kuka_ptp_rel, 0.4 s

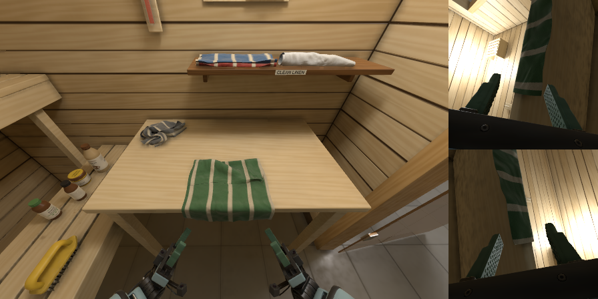R joints 31 33 -53 76 -157 -77 -121, 384 -157 716, 55 54 64, -77 2 64, 62. L joints 27 26 -43 76 11 74 65, 385 130 716, 54 -55 64, 77 0 -64, 64. Torso joints 355. Base. Head 0 42. Camera 216 0 1263, 74 0 -67, 0 -100 0

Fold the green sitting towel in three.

R: PTP_REL {A1 1.17, A2 -0.13, A3 -0.62, A4 -0.58, A5 0.66, A6 0.17, A7 0.14}
L: PTP_REL {A1 0.98, A2 -0.34, A3 0.01, A4 -0.74, A5 0.10, A6 -0.24, A7 0.49}
